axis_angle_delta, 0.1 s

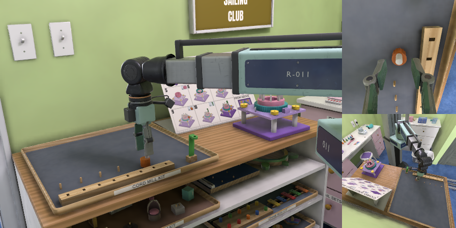R 584 -270 62, 0 0 -100, -55 83 0, 42. Base. Camera 471 619 421, 3 -96 -28, -100 -2 -5

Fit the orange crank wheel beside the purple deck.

position: 0.0 0.0 -2.8; rotation: 0.02 -0.96 0.30 0.1
base: 0.0 0.0 0.0
